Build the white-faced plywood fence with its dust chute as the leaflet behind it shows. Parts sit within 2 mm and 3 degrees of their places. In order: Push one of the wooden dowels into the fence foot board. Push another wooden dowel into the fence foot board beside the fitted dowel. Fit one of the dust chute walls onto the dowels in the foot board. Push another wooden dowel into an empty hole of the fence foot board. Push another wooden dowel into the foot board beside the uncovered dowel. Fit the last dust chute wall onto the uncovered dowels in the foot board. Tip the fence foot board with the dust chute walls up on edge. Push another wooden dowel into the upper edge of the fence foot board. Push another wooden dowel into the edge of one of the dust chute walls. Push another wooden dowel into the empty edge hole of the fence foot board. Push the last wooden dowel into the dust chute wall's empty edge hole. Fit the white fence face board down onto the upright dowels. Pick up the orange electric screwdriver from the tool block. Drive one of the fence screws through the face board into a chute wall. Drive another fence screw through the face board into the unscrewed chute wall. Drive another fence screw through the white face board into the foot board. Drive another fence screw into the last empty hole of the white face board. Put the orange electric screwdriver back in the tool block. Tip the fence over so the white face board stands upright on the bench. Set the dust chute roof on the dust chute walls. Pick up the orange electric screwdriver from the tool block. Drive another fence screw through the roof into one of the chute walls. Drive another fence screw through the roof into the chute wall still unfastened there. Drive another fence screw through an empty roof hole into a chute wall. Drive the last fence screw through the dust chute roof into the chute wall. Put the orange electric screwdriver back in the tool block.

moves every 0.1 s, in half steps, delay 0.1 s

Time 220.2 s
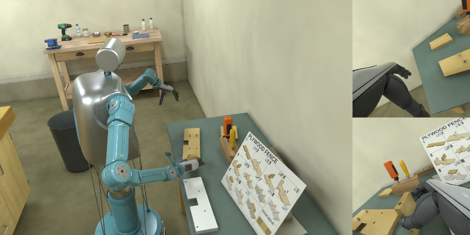C528 R501744585507539592600498493055t515512624i521582625m504582626e423695504 L471715710500600500407500462096t515512623i521394624m504394625e395705733

Rt500494500i500506500m500505500
Rt500488500i500511500m500510500
Rt500490500i500509500
Ri500504500m500504500
Rt500499500i500499500
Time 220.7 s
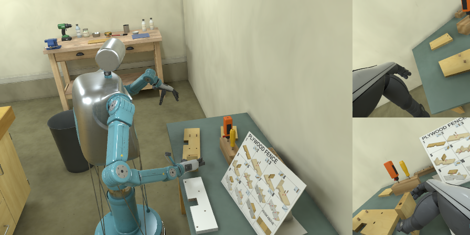C528 R501744585507539592600498493076t515502624i521593626m504592626e423695504 L471715710500600500407500462096t515512623i521394624m504394625e395705733

hold
hold
hold
hold
hold
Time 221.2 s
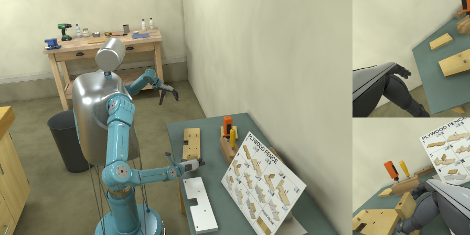C528 R501744585507539592600498493076t515501624i521592625m504592626e423695504 L471715710500600500407500462096t515512623i521394624m504394625e395705733

hold
R500498498
R498492484
R496484468
R496474456
R500466452498498500500t500503500i500498500m500498500
R514472468498486498500t500508500i500492500m500492500e534452476
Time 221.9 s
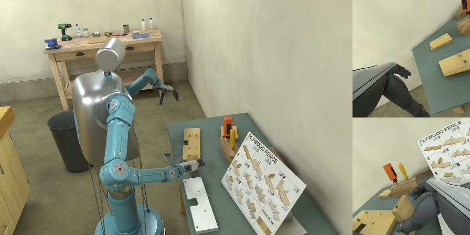C528 R501741579507539592600498493076t515501624i521592626m504592626e422690501 L471715710500600500407500462096t515512623i521394624m504394625e395705733

R532484490496470494500t500512500i500489500m500488500e576460484
R542494506494460492500t500511500i500489500m500488500
R542498514492454490500t500510500i500494500m500495499
R536498516490452488500t500503500i500495500m500495499
R530498514488454488500t500502500i500496500e578498522
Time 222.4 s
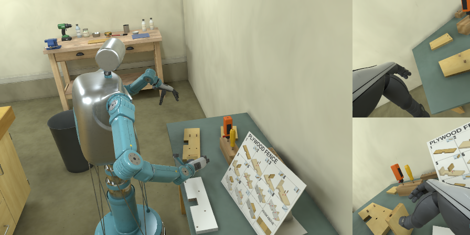C528 R507737577485543589598493520050t515515624i521579626m504579626e441679498 L471715710500600500407500462096t515512623i521394624m504394625e395705733

R524498516488454488500i500498500m500499500e556516526
R518498518488452488500t501513498i500492498m500496499e554522532
R514498518488452488500t500502500i500498500m500499500e554524536
R512498518486454486500t501513498i500491499m500495499
R510496518486454486500t500495501i500503501m500501501
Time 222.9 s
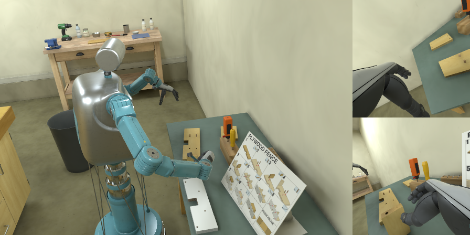C528 R512737580455555570578487561036t515523624i521572625m504575625e459682506 L471715710500600500407500462096t515512623i521394624m504394625e395705733

R508496518486452486500
R506496518486452488500
R506496518486452488500
R504498516484454488500t500499500
R502500516484454490500
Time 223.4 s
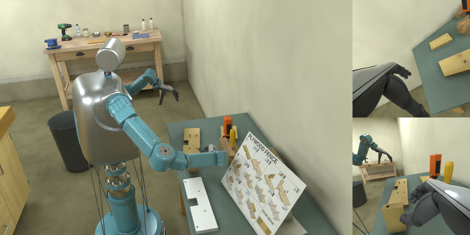C528 R513737584438569538544490589042t515518625i521575626m504575625e472688518 L471715710500600500407500462096t515512623i521394624m504394625e395705733

R500500514486458492500
R500500514488464492500
R498498510492474494500
R500498506494484496500
R500500502496492498500
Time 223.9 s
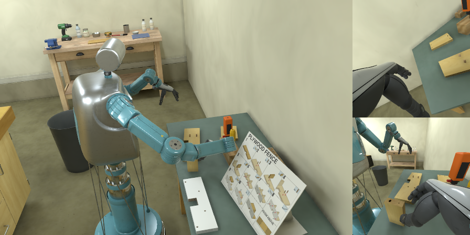C528 R513737586436576507510499600042t515518625i521575626m504575625e482688530 L471715710500600500407500462096t515512623i521394624m504394625e395705733

hold
hold
hold
hold
R488516502
R476534504502500502500t500504500i500497500m500497500
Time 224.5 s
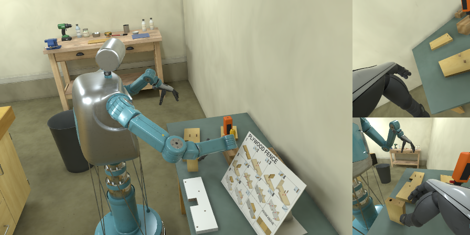C528 R513737586436577504506500600042t515518625i521575626m504575625e483688531 L471715710500600500407500462096t515512623i521394624m504394625e395705733

R468540504t500506500i500495500m500495500
R470536504i500494500m500495500
R474530502t500501500i500499500m500499500
R480526502t500510498i500493499m500496499
R488514502t500502500i500499500m500498500
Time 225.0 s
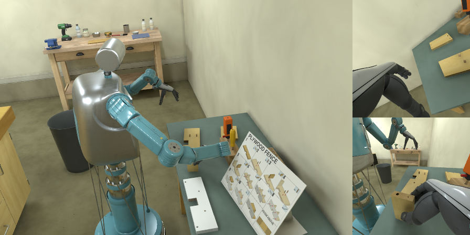C528 R505747587435576504506500600032t515524625i521570626m504571625e479691529 L471715710500600500407500462096t515512623i521394624m504394625e395705733

Rt500509498i500493499m500496499
R500500500t500497500i500502500m500499500
hold
Rt500501501i500497500m500496500
Rt500509501i500490501m500490501
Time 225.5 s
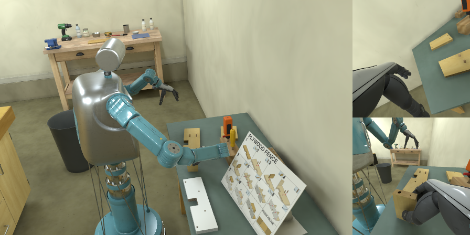C528 R504748587435576504506500600026t515527624i521567625m505568625e478692528 L471715710500600500407500462096t515512623i521394624m504394625e395705733

Rt500503500i500498500m500499500
Rt501515496i500490497m500494498
Rt503527489i499483493m500492496
Rt504533484i499478490m500488495
Rt504531485
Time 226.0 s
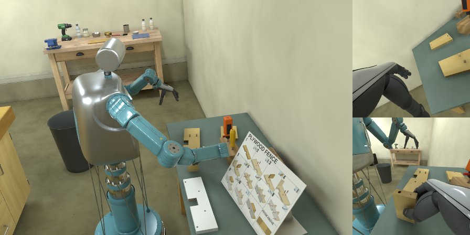C528 R504748587435576504506500600013t515534624i521561625m504562625e478692528 L471715710500600500407500462096t515512623i521394624m504394625e395705733

Rt504531485i499477490m500488495
hold
hold
Rt503531485m501490496
R500498500
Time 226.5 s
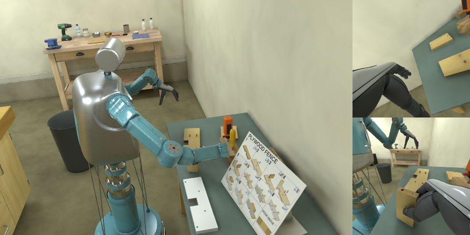C528 R504748587435576504506499600011t517534623i516561625m503559624e478692528 L471715710500600500407500462096t515512623i521394624m504394625e395705733

R500490500
R500480498t501531485i504476490m501491496
R500472498
R500470500
R500476500
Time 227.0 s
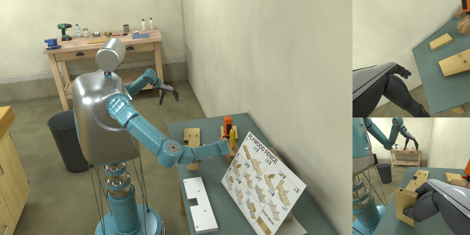C528 R504743587435576504506499600012t516534624i519561625m504560625e478690527 L471715710500600500407500462096t515512623i521394624m504394625e395705733

R500484500
R500492500t500531485i501477490m501490495
hold
hold
Rt503531486i496480491m500487494
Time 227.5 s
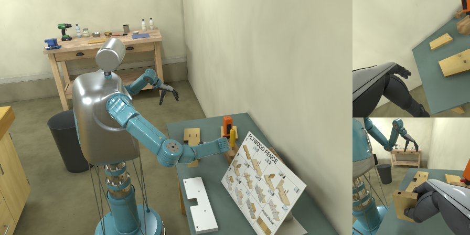C528 R504740587435576504506500600012t512534623i524559625m505563625e478689525 L471715710500600500407500462096t515512623i521394624m504394625e395705733

hold
Rt508531486m500485494
hold
Rt511531486i500480491
hold
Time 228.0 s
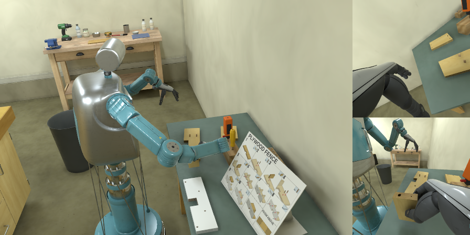C528 R504741587435576504506499600012t510534623i519559625m504562625e478689525 L471715710500600500407500462096t515512623i521394624m504394625e395705733

hold
R500498500500498500500i503478491m501489495e508484498
Re514472496
Re512470494
R500500500t504533484i503478490m500491495e512474496
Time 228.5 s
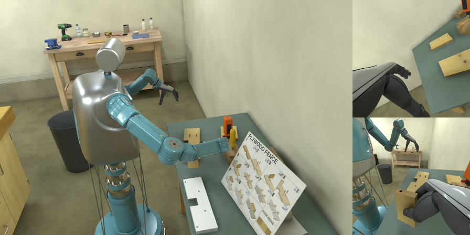C528 R504740587435576504505500600012t515533624i517561625m504559624e479686525 L471715710500600500407500462096t515512623i521394624m504394625e395705733

Re512474498
R506494504506504498500
R518480512522508494500e498490492
R528468522536512488500
R536462530544512482500t503532485i504477490m501492496
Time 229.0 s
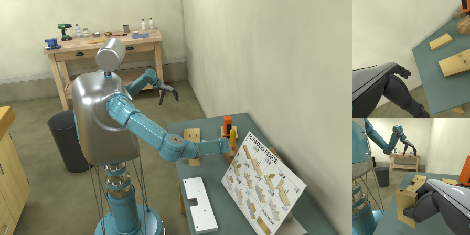C528 R507738589438577514509489599011t515534624i516561625m503559624e481681524 L471715710500600500407500462096t515512623i521394624m504394625e395705733

R536466538544514478500
R536470546542514474500
R536476554540514470500
R534482562538516466500
R530490570534518462500
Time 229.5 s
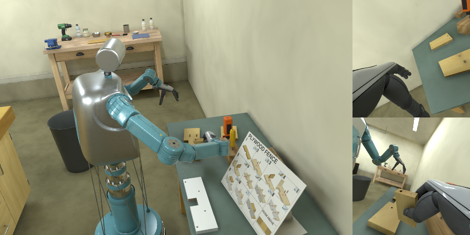C528 R518730603460577551513450586012t515534624i516561625m503559624e479684523 L471715710500600500407500462096t515512623i521394624m504394625e395705733

R528496578528520460500t502532485
R522502588522522458500
R516508596516524456500
R505514600512524454500
R495518604506524452500
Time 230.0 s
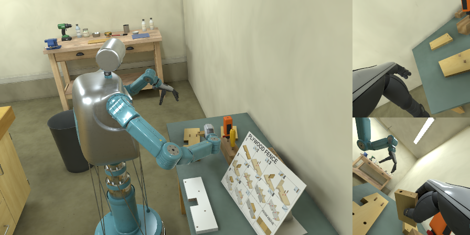C528 R525730626501571570504430571012t514534624i516561625m503560624e477694528 L471715710500600500407500462096t515512623i521394624m504394625e395705733

R487516606498526454500
R477514606492526454500
R465508602486524456500
R458498594482524458500
R454488584478524460500e566452554
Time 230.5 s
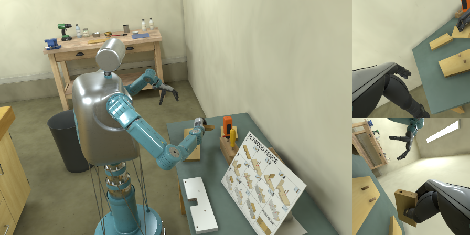C528 R522733653544566561492435576012t513534624i516561625m503560624e475704539 L471715710500600500407500462096t515512623i521394624m504394625e395705733

R450482570472524464500
R450476558466524468500
R452466544460522470500
R452456530456522476500
R458444516454520484500
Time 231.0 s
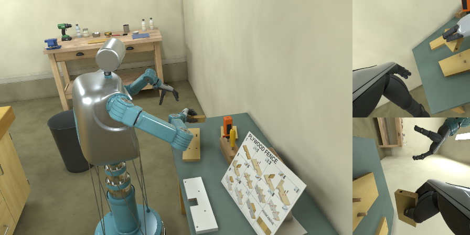C528 R510726668574560531493462592012t513534624i516561625m503560624e491692558 L471715710500600500407500462096t515512623i521394624m504394625e395705733

R464440504454518494500e526440586
R476446496460514502500
R484456492470512506500
R492470492482508506500t502532485i503476489
R494480496490504504500
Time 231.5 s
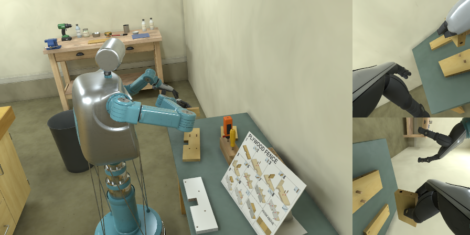C528 R502713667577563499504496600012t513534624i517561625m503560624e496679577 L471715710500600500407500462096t515512623i521394624m504394625e395705733

Ri501478490
R500496500498502502500i496486494m501486494
Rt509531486i495488495
Rt511531486i497485494
R500500500
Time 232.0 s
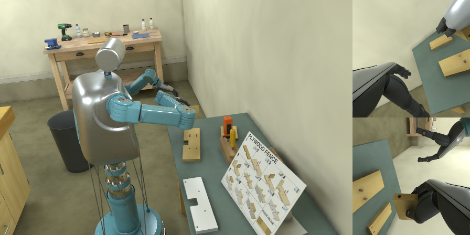C528 R502712666576565496506500600012t508535623i522559625m503564625e497677580 L471715710500600500407500462096t515512623i521394624m504394625e395705733

Ri498482492
hold
hold
R500524500t510531486i499481492
R500552500
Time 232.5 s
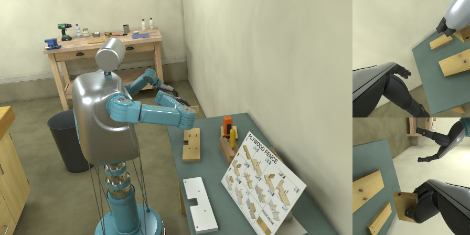C528 R502712666576565496506500600012t511534623i521560625m503562625e497677580 L471715710500600500407500462096t515512623i521394624m504394625e395705733

R500580500
R500590500e484542496
R500588500e484538498
R500576500e484534498
R500558500e488526498
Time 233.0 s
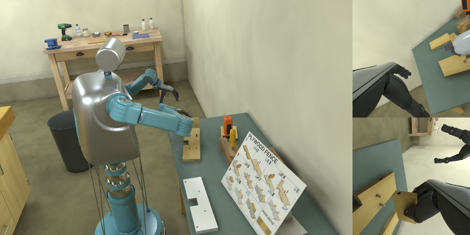C528 R502733666576565495506500600012t513534624i523560625m503561625e493687579 L471715710500600500407500462096t515512623i521394624m504394625e395705733

R500538498t508532485
R500522500
R500512500
hold
R500502500
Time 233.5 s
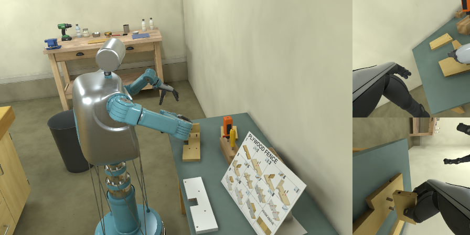C528 R502741666576565496506500600012t514534624i523560625m503561625e491691579 L471715710500600500407500462096t515512623i521394624m504394625e395705733

R500500500
hold
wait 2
R500502500502496502500
R500506498504494506500t508533484i497480491m501489494
R500510498504494508500
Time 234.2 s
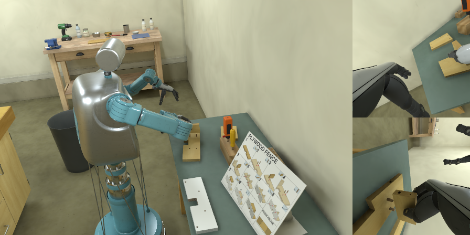C528 R502741667575566498504499600012t514534624i523560625m503561625e491691578 L471715710500600500407500462096t515512623i521394624m504394625e395705733

R498510500504496508500
R498508500
R500510498502498502500
R500510500
R500508500500500500500
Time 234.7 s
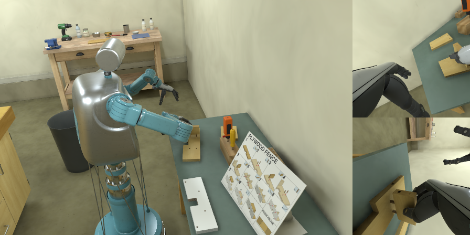C528 R502744666572569502501496600012t516534624i524560625m504560624e491692575 L471715710500600500407500462096t515512623i521394624m504394625e395705733

R500508500
R500510498
hold
hold
R500508498t509532485i496479491m501488495
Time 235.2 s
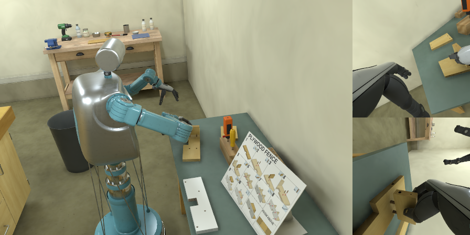C528 R502744667573569502501496600012t514534624i524560625m503561624e491693575 L471715710500600500407500462096t515512623i521394624m504394625e395705733

hold
hold
hold
hold
R498500500
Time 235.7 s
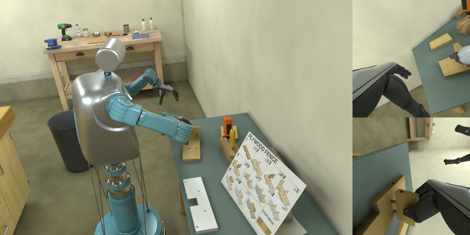C528 R502745666572569501502496600012t515534624i518560625m504560624e491693575 L471715710500600500407500462096t515512623i521394624m504394625e395705733

R498496500
R500492502
R500490502
R500492500t501532484i502477490m501493496
R500494500
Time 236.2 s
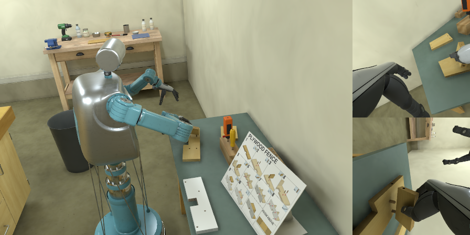C528 R502743667572569501501496600009t523535624i517561625m504556623e491692575 L471715711500600500407500462096t515512623i521394624m504394625e395705733

Rt496531485m501495497
hold
Rt495530486i504476489
hold
Rt494530486m500493497
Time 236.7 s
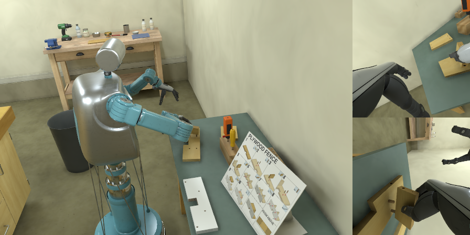C528 R502742667572569501501496600011t521534624i523561625m505559624e491692575 L471715710500600500407500462096t515512623i521394624m504394625e395705733

Rt497532484i494481491m500489495
Rt502533484i492485493m500487494
hold
Rt508532485i497483493m500486494
R500500500502502498500i498481492
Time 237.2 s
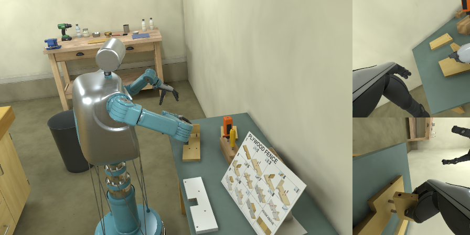C528 R502742667572569501501496600012t511534623i521559624m505562625e491692575 L471715710500600500407500462096t515512623i521394624m504394625e395705733

R500500500504508494500
R500500500506510490500
R500500500508510488500i501479491m501489495
R498500500508510488500
R498498500506510490500e490510512
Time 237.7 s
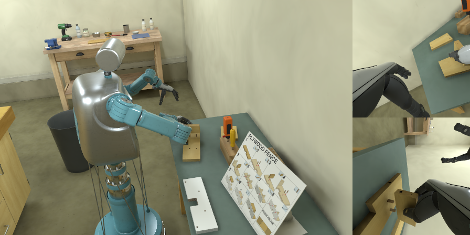C528 R502742666577564500508491599012t515534624i519560625m504560624e489695576 L471715710500600500407500462096t515512623i521394624m504394625e395705733

R500498500506508492500
R500500500504504494500
R500502500502502496500
hold
hold
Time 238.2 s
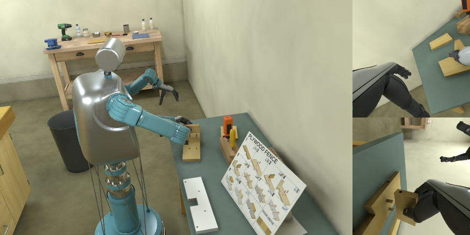C528 R502742666581559498512487598012t515534624i519560625m504560624e487697578 L471715710500600500407500462096t515512623i521394624m504394625e395705733

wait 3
R500500500494494504500
R500500500488490508500
R500500500486486510500
R498502500486486510500
R500500500486488510500
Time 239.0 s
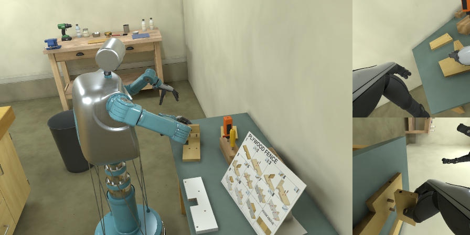C528 R502742666578563499507494600012t515534624i519560625m504560624e489694577 L471715710500600500407500462096t515512623i521394624m504394625e395705733

R500500500488490508500
R500500500492492506500
hold
R500500500498498502500
hold
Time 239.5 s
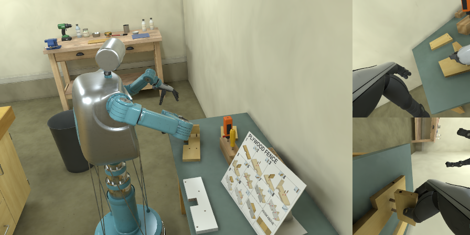C528 R502743666574567499498503600012t515534624i519560625m504560624e492690577 L471715710500600500407500462096t515512623i521394624m504394625e395705733

hold
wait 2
R500506500
R502510500498500500500
R500512500
R500510500
